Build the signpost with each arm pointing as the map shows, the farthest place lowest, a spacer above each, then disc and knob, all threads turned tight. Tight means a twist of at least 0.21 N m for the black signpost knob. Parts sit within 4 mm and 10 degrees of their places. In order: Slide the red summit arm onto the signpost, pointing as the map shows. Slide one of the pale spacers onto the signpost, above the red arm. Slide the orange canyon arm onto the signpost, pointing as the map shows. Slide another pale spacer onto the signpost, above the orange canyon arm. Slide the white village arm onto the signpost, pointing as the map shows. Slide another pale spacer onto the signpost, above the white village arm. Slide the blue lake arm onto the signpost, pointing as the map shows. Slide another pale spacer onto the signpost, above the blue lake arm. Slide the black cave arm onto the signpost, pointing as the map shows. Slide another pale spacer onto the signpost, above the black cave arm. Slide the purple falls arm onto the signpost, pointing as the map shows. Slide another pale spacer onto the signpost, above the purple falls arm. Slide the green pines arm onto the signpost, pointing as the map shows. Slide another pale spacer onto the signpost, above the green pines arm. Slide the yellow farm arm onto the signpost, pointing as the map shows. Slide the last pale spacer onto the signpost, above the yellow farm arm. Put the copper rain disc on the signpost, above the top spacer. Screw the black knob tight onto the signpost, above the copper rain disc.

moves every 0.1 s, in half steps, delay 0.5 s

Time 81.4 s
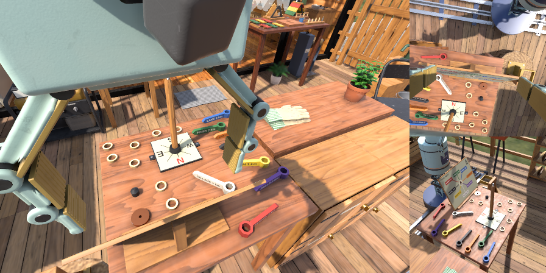C543 R490551284500600500409500459176e473392193

hold
B500498500
B500492500
B500483500
B500474500
B499466499
B499459499
B500453499
B500448500
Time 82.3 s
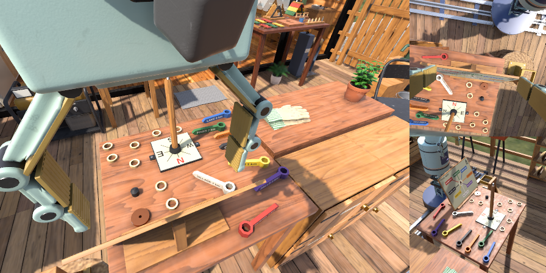C543 R492551284500600500409500459176e474392194

B499443500
B499439499
B500436499
B500435499
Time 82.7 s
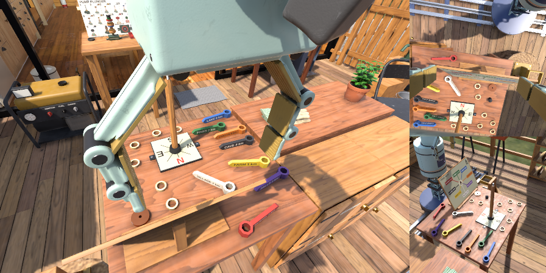C543 R507551291500600500409500459176e487392199

B499434499
B499434499
B500436499
B500439499
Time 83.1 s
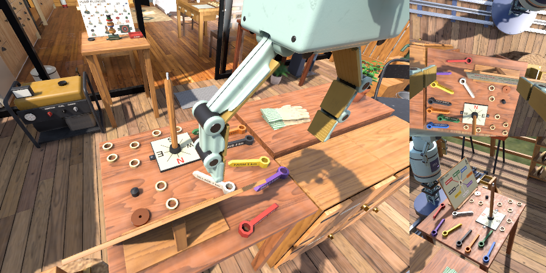C543 R530551301500600500409500459176e509392209

B500443499
B500447499
B500452500
B500459500
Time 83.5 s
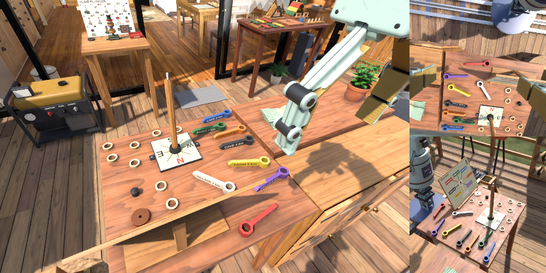C543 R560551314500600500409500459176e542392223

B500466500
B500473499
B500481499
B500490500
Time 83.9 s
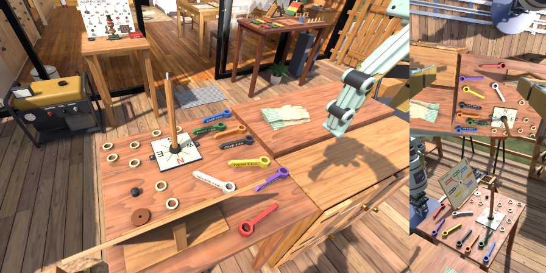C543 R582551323500600500409500459176e564392233

hold
hold
hold
hold
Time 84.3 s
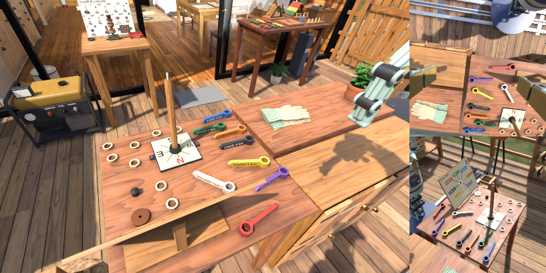C543 R593551328500600500409500460176e574392237

hold
R492516499500506500500
R483534497497512500485
R471556496494520499500
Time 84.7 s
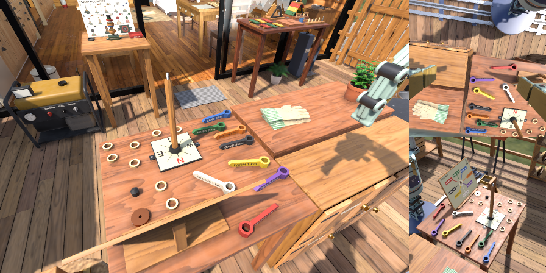C543 R594551329500600500409500459176e576392238

R464570494493524497463
R461578493489528495500
R459578494485530496460
R461576496482530498500
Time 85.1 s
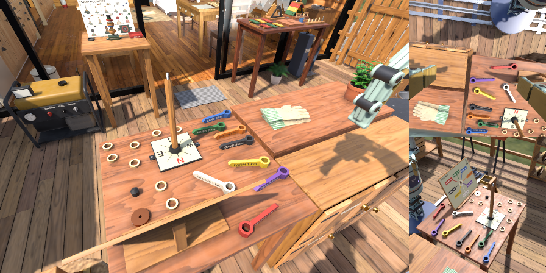C543 R593553328500600500407500462176e576392239

R464572494481532501466
R465572492482534503500
R464572494482536503463
R462576495482540503500
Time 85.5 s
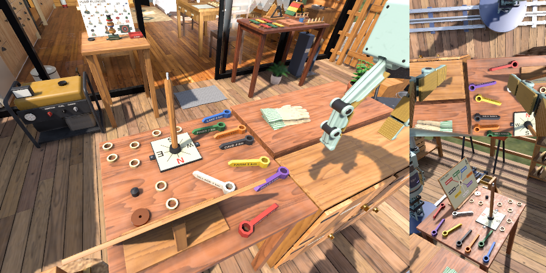C543 R585569327502600492402501481135e574397252

R459582494482546505467
R453594492481556508500
R448606492482564513480
R445610492485566513500
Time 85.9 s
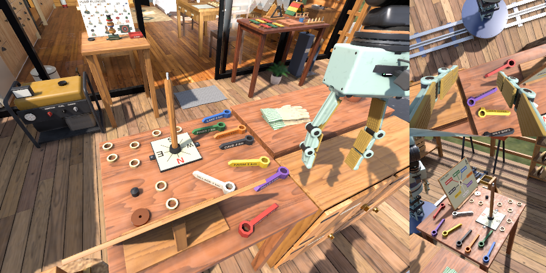C543 R576587326498597476400501510083e572409277

R447604493489564512500
R451592493495556511500
R463576492498542511500
R474552494501528509500
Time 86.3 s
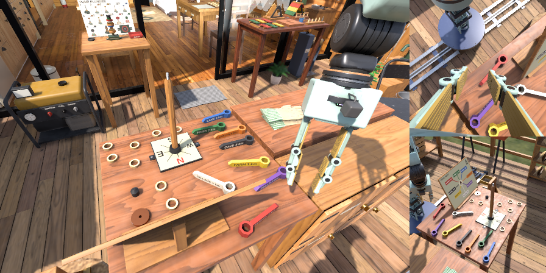C543 R567604324485593466410502543047e574421293

R483534500502518506500
R492516499
hold
hold
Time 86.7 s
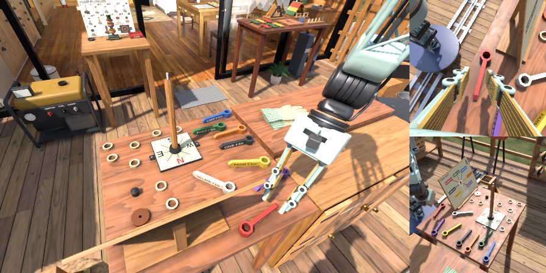C543 R556626323465588468436503577041e580438311

hold
R493514497
R487528492
R482540488
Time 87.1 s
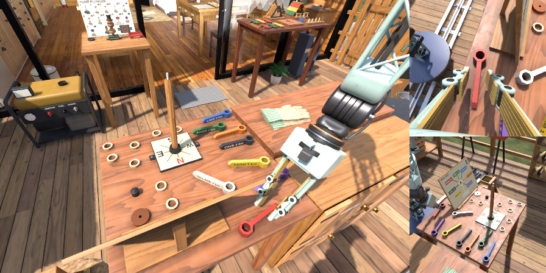C543 R552633322458586472445501583041e583445316

R481542487
R483534490
R489524491502500499460
R494510495
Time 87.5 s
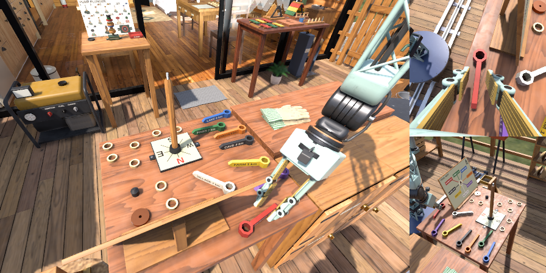C543 R551636322458587472445500583041e583448318

R497504500
hold
hold
hold
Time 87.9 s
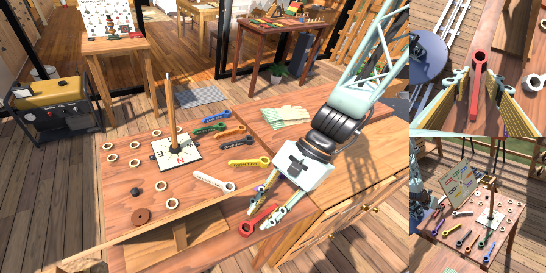C543 R548643319458586472445500583041e581453322

R500500500
hold
hold
R500482500
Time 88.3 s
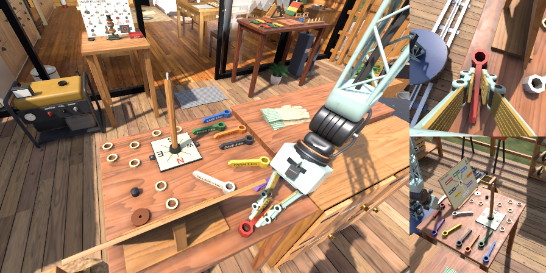C543 R547644319459587473445500583013e580454323

R500462500
R502454499500494500500
R504460499500488500500
R518462505502474496500
R534460510506466491500
R546452527512478482500
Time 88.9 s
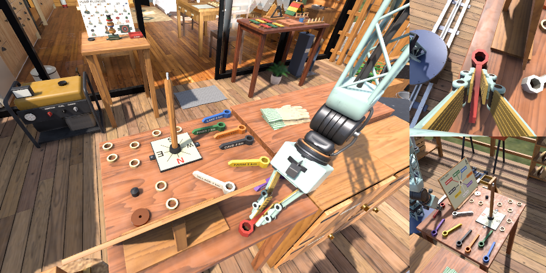C543 R547640319459587473445500583013e580450321

R547444543517498479500
R522426560516518481500
R493414573510534486500
R467408575504540492500
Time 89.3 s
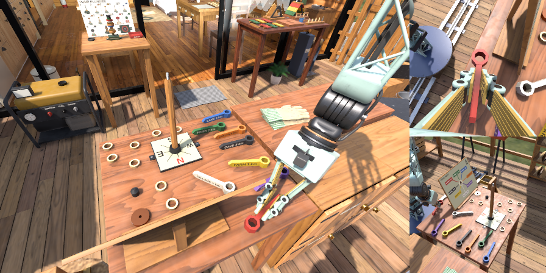C543 R551631320466589470432499573013e577442314

R451408576502542499500
R438408572501542504500
R432408570499540508500
R426410569498538511500
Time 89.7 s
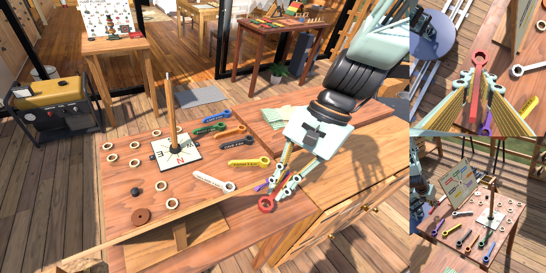C543 R557618330475595480437499578013e576431304

R423414568499536513500
R419416566500536514500
R417416563500534514500
R414418562501534516500
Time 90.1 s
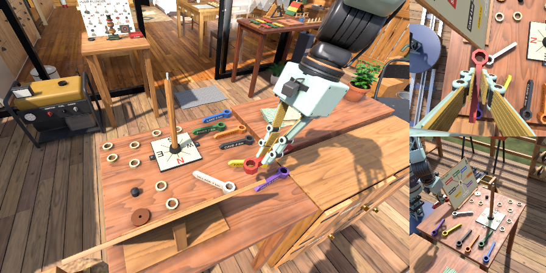C543 R545595348472595489467501594013e567418289

R412420562501534516500
R410422560504532517500
R409424561504530517500
R406428561504530517500
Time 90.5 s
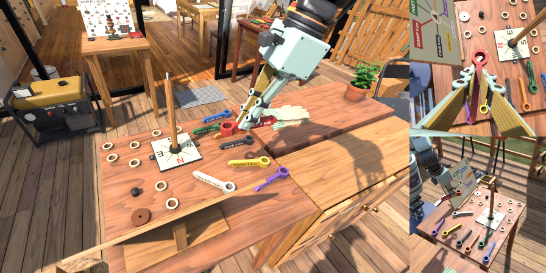C543 R528576362464593496493501600013e562413283

R405436559506528515500
R414452551506524513500
R428468543504520509500
R449490531503512505500
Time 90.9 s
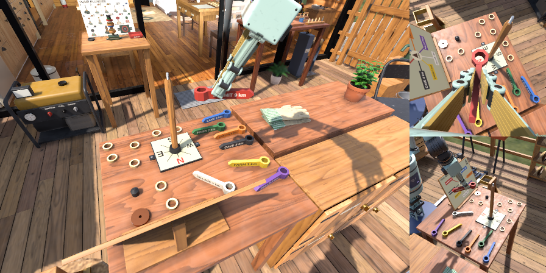C543 R509559375457590507516501599013e556410278

R467508519501506502500
R484510509
hold
hold
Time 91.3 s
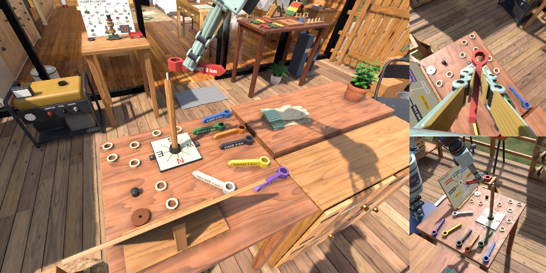C543 R491548387453587516533500594013e550410276

hold
hold
hold
R500520500
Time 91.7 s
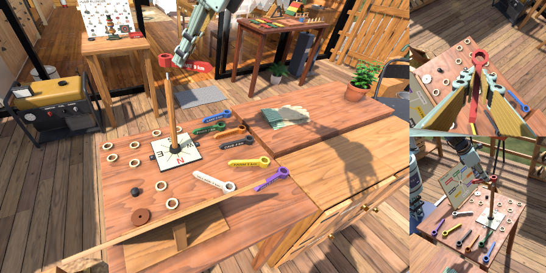C543 R487550389454587518536500593013e547411278

R500540500
R500552503
R500550500
R502542499
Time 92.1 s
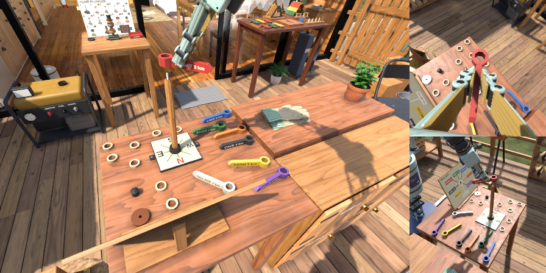C543 R487550389453587518536500593013e547411278

R502536499
R502534499
R498538501
R500554500
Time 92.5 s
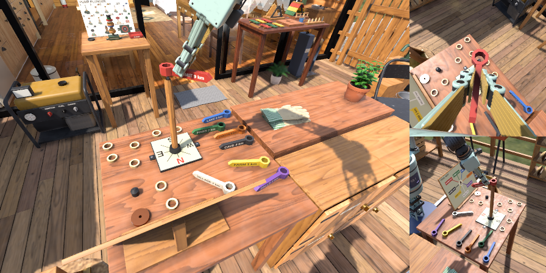C543 R487558389453586518536500593013e547414281

R500574500
R501590502
R500594500
R500598500502502499500
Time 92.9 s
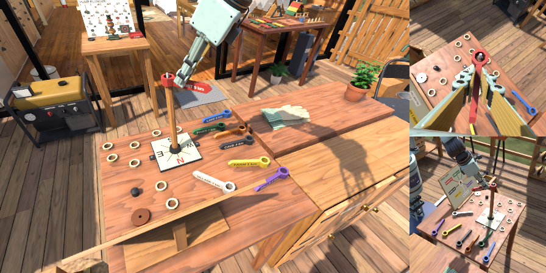C543 R487568389453586518536500593013e546418287

R500598500
R502596499
R500598500
R501600502
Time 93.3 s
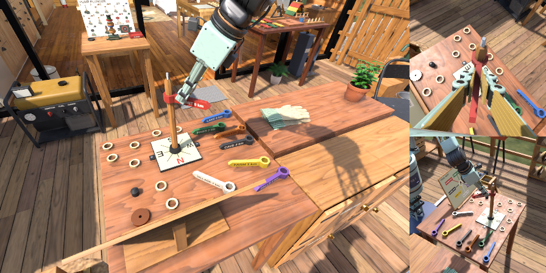C543 R487586389453586518536500593013e544426296

R500596500
R500592500
R500586500
R503566500
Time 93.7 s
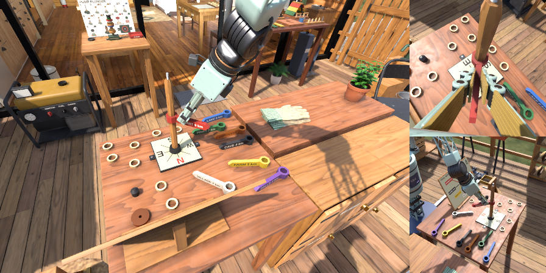C543 R487608389453587518536500593013e541437308

R500544500
R500526500
R500522500499500498521
hold
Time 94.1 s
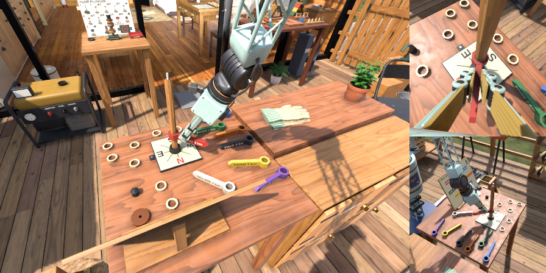C543 R487628389453587518536500593013e538451319

R500502500
hold
hold
hold
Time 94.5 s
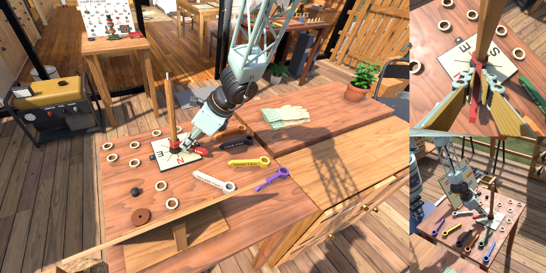C543 R487635389453587518536500593013e538456322

hold
R508484497
R517466493
R526450492
R527452496500502500505
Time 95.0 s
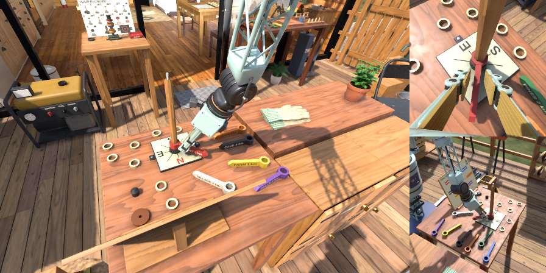C543 R487636389454587518536500593034e537457323

R525458512498504501500
R521470534500504503514
R512492570500508503500
R499508596501512504512
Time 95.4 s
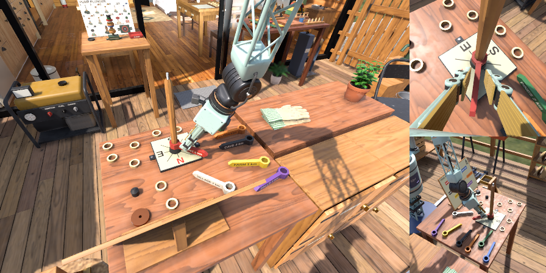C543 R489631388454587518536500593034e539454321

R475522610503516505500
R453530607505518504500
R436534586504520502500
R433536564504522499500
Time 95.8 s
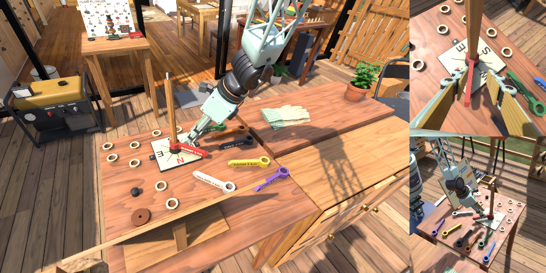C543 R495623395453586520540500591048e544449319

R448530541507518500500
R467524526506512501500
R485512513
hold
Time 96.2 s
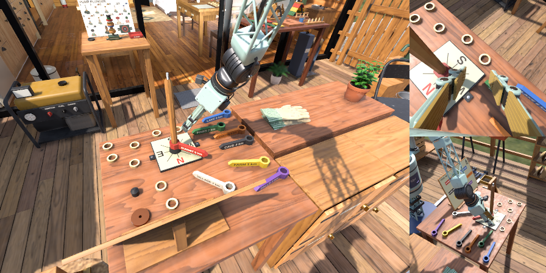C543 R488628415454585524549502587058e542459325

hold
hold
R494512502
R487524506
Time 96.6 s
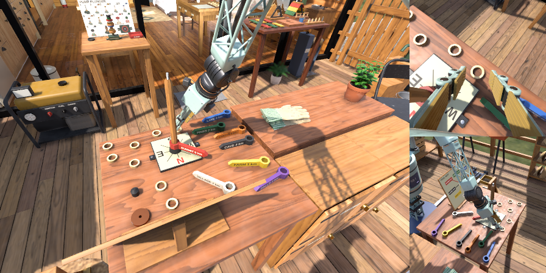C543 R479635423457585530558501581058e533468329

R482534513
R482534513
R485528510
R489520508502500499460
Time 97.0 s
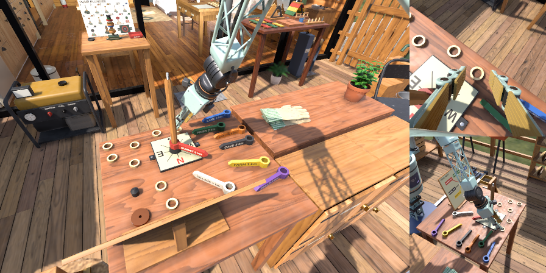C543 R479635424457585531558500581058e532469329

R493508505502500499460
R498504501500500500460
hold
R500500500501500502460
